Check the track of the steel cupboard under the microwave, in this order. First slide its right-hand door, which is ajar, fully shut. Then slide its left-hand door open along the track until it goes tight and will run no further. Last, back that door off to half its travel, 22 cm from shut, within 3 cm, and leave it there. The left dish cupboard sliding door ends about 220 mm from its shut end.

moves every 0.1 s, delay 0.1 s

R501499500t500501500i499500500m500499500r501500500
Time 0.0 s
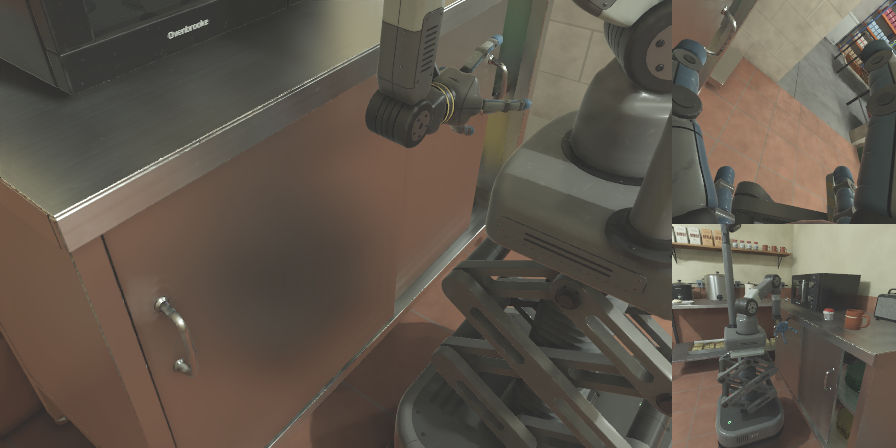C540 R556603454564520575575505434126t500427623i572500623m500572623r428500623e532525410

R503500501500501502500t500512500i488500500m500488500r512500500
R505500503500502505500
R508501506500504510500t500510499i490500499m500490499r510500499
R512503510500507515500t500507499i490500499m500490499r510500499
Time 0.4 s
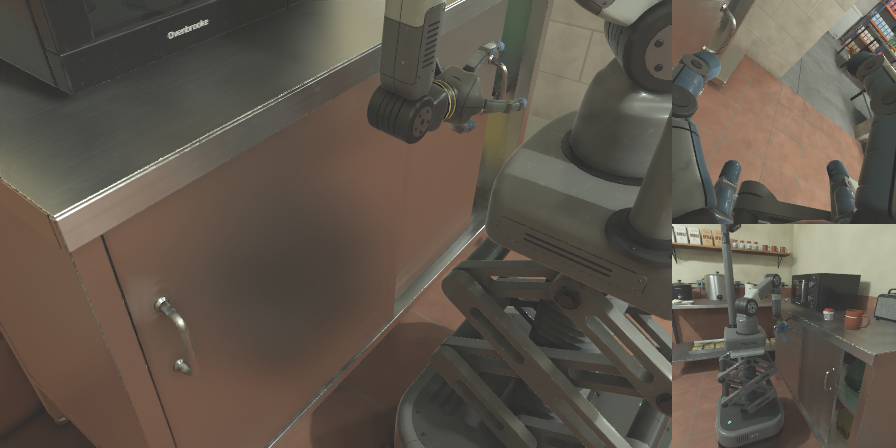C540 R557604455564523573573509433110t500438624i561500624m500561624r439500624e533524411

R516504513500510520500t500506500i489500500m500489500r511500500
R518505515500513523500t500505500i488500500m500488500r512500500
R519506516501514525500t500506500i488500500m500488500r512500500
R518506516501515525500t500507500i488500500m500488500r512500500
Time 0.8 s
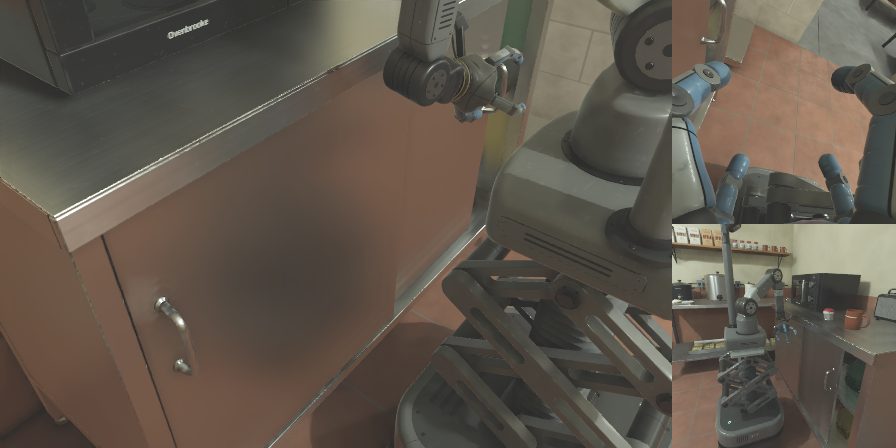C540 R564607461565543562555530422090t500446623i549500623m500549623r451500623e540517419

R517506516501516525500t500508500i488500500m500488500r512500500
R516507516502517523500t500508500i490500500m500490500r510500500
R515508517502517523500t500509500i495500500m500495500r505500500
R514508518501518522500t500511500i496500500m500496500r504500500
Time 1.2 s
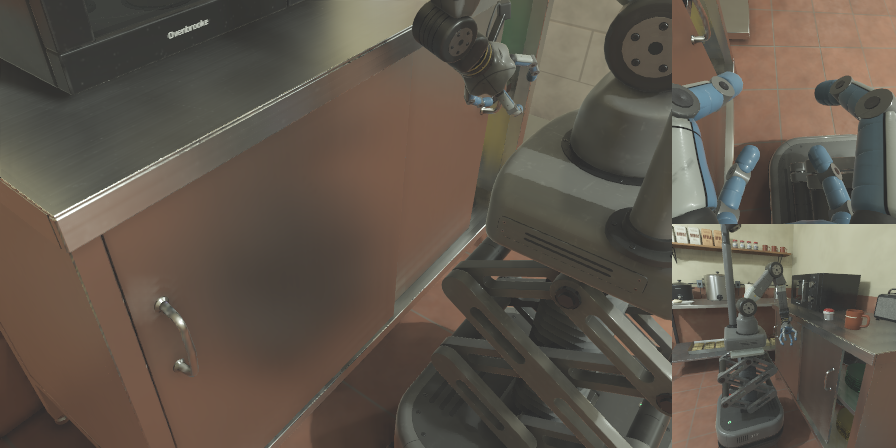C540 R571611467559564548519547414068t500455623i536500623m500536623r464500623e552509427

R513508519501519522500t500503500i494500499m500494499r506500499
R512508521502519522500t500511497i480500494m500480494r520500494
R512509522503519521500t500504499i494500499m500494499r506500499
R512509522503519521500t500514497i487500496m500487496r513500496
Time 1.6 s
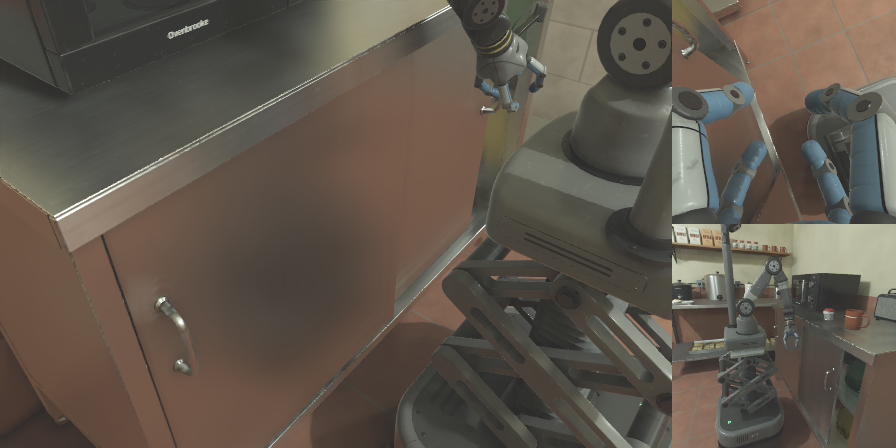C540 R577616476546582535477549416046t500466622i525500621m500525621r475500621e564506435

R512509523503520521500t500499502i510500503m500510503r490500503
R512509523503520521500
R512510523503520521500
R512511523503520521500
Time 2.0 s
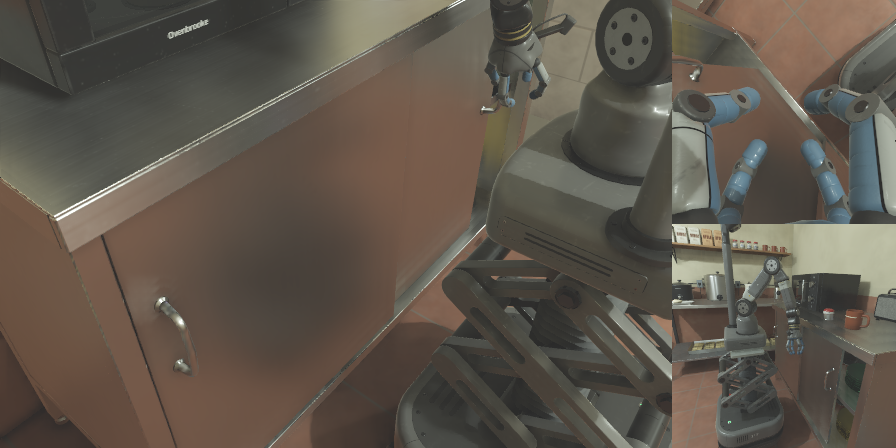C540 R581621485528592527439539431049t500467623i530500623m500530623r470500623e574506441

R511511523504519520500
R511511523505519520500
R511511522506519521500i501500500m500501500r499500500
R511511522506519521500
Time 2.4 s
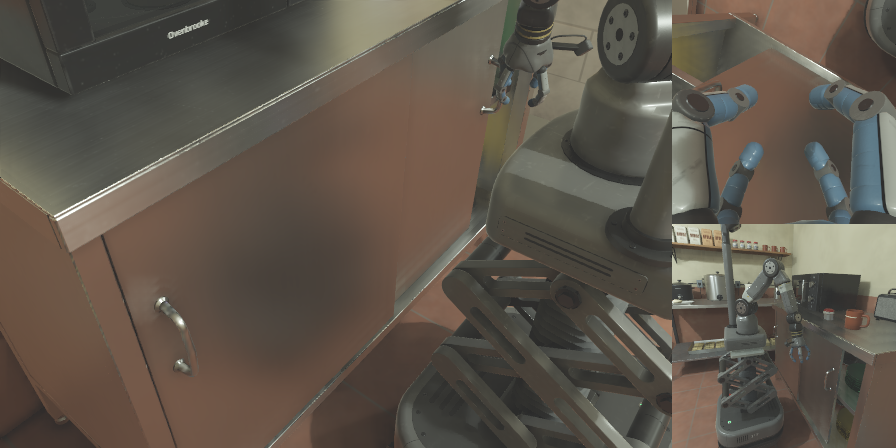C540 R586627495507596528413519455053t500466624i533500623m500533623r467500623e584510449

R510512522506520520500
R510512521507520520500
R511512521508519520500
R512513520509519519500
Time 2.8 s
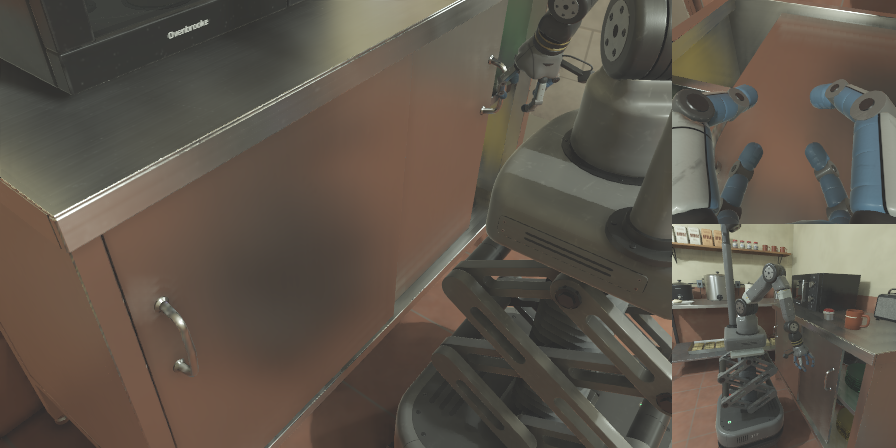C540 R589633505487591539401493485054t500466624i534500623m500534623r466500623e593517456

R512514519509520519500
R511514519509521519500
R510512516508519517500
R510511513508516515500
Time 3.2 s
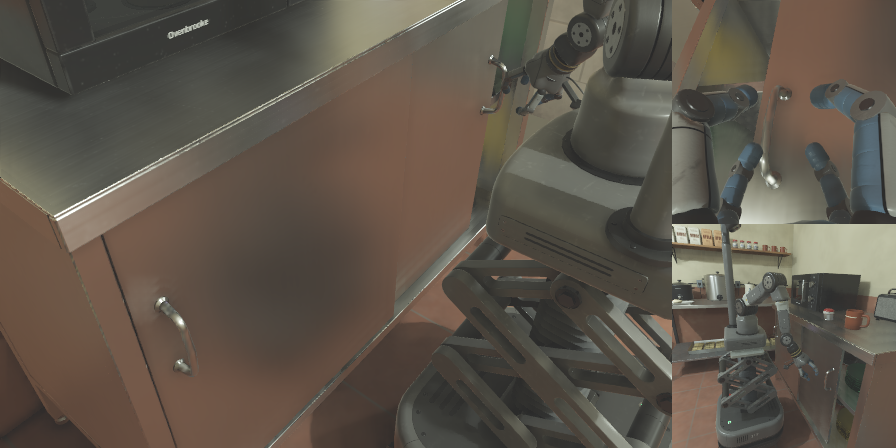C540 R594639514477580556407465512054t500466624i534500623m500534623r466500623e602527462

R508508510507512511500
R505506507504509507500
R502503503502505503500
hold
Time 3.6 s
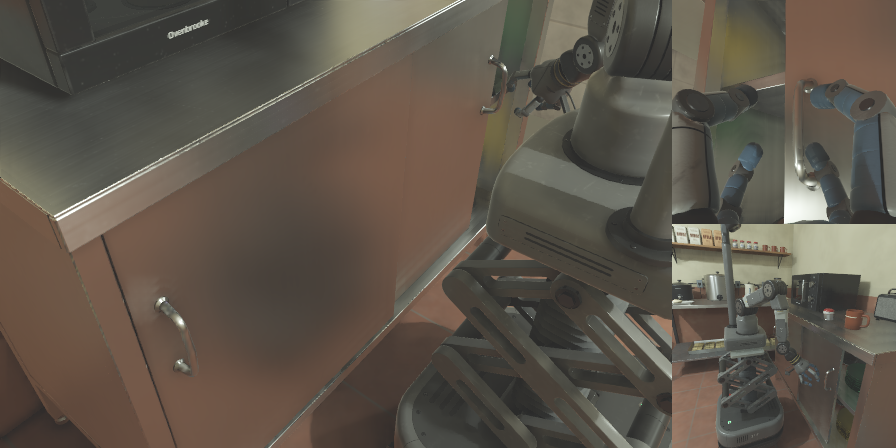C540 R597643518477571566416450524054t500466624i534500623m500534623r466500623e606535465

R500499499
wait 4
R500498499
hold
hold
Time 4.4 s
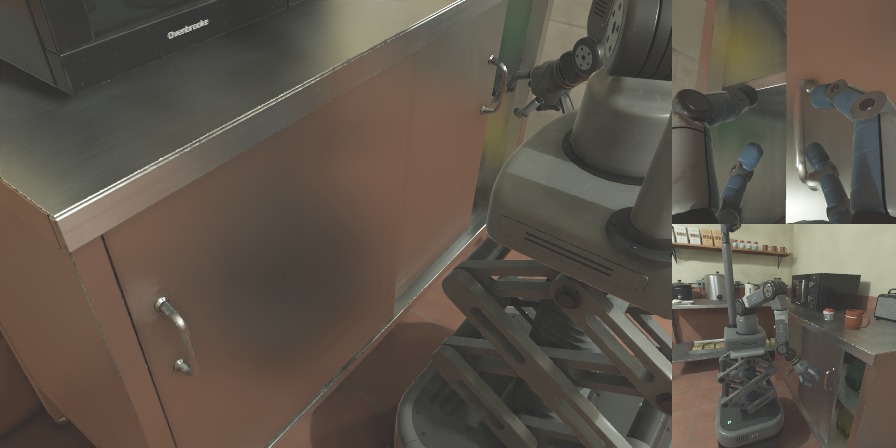C540 R597642518477571567417450524054t500466624i534500623m500534623r466500623e606535465

R499499500t500502500i499500500m500499500r501500500
R497500502t500504499i496500499m500496499r504500499
R495501504t500509498i488500497m500488497r512500497
R492502508t500504499i495500499m500495499r505500499
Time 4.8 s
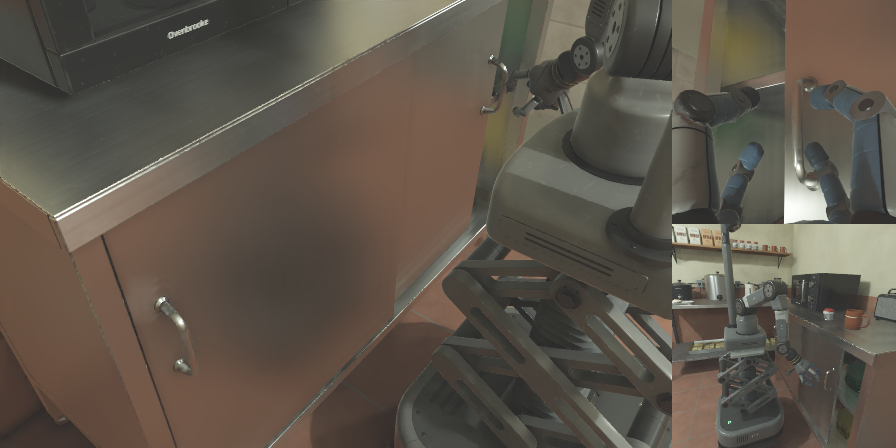C540 R596643519477571567417450524049t500469623i532500623m500531623r468500623e605536466

R489503513t500499501i501500501m500501501r499500501
R487503517500500501500
R487503519
R490503517t500499500
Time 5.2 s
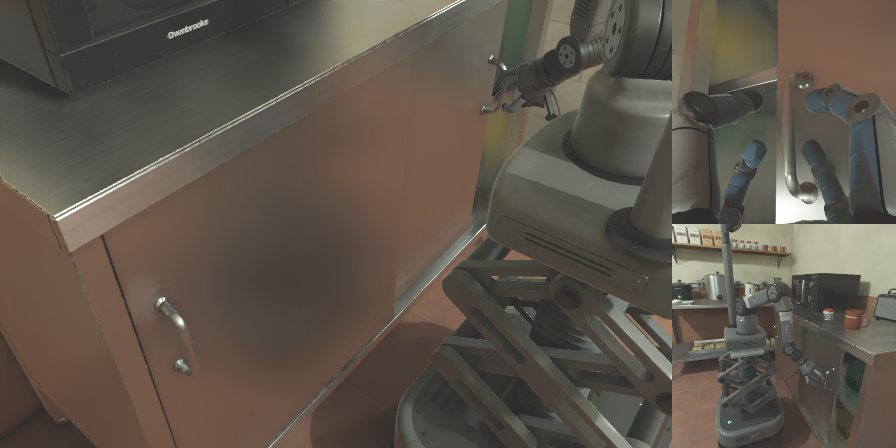C540 R591644525476571567417450524046t500470623i530500623m500530623r470500623e601538467

R493502514t500505500i495500500m500495500r505500500
R496501510t500508498i490500497m500490497r510500497
R498499506t500505500i495500500m500495500r505500500
Rt500509497i488500496m500488496r512500496
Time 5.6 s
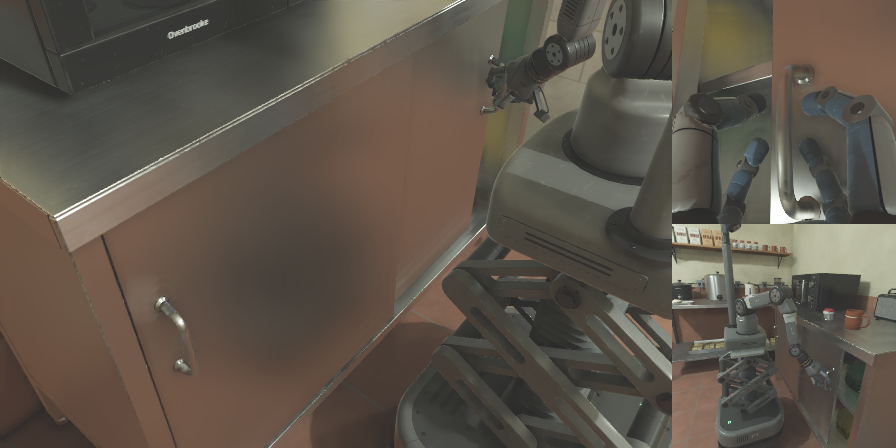C540 R588646531476571567417450524036t500475623i524500622m500524622r476500622e598541469

R500499500t500499500i502500501m500502501r498500501
Rt500504501i497500501m500497501r503500501
Rt500503502i499500502m500499502r501500502
Rt500506498i491500497m500491497r509500497
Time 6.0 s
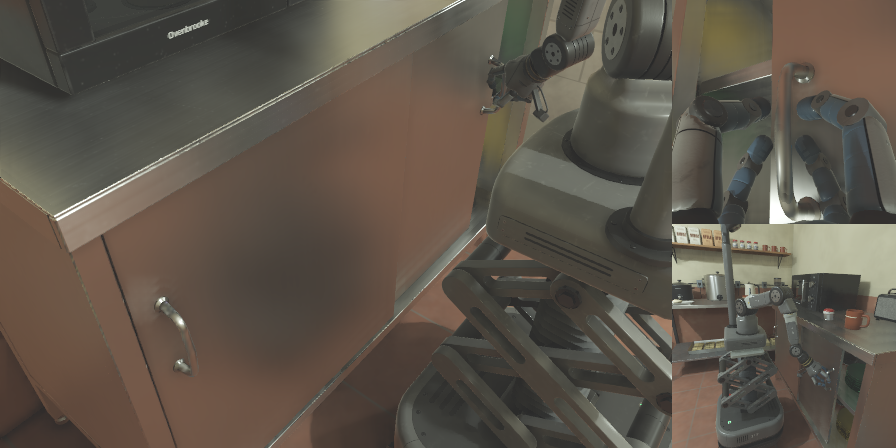C540 R588646531476571567417450524029t500479623i521500623m500521623r479500623e598542469

Rt500504500i496500500m500496500r504500500
Rt500504501i497500501m500497501r503500501
Rt500502501i499500502m500499502r501500502
Rt500504500i497500501m500497501r503500501
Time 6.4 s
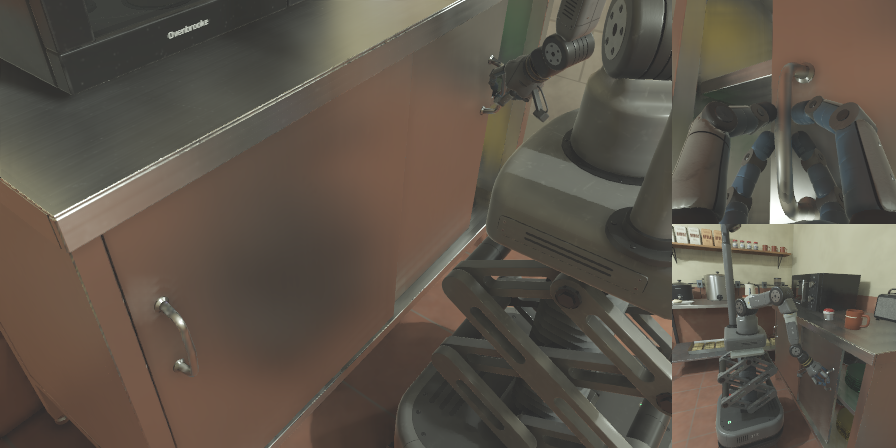C540 R588646531476571567417450524019t500484624i516500623m500516623r484500623e598542469

Rt500507496i490500495m500490495r510500495
Rt500510494i486500492m500487492r513500492
Rt500506496i492500495m500493496r507500496
R500498500t500508497i491500496m500496498r505500498
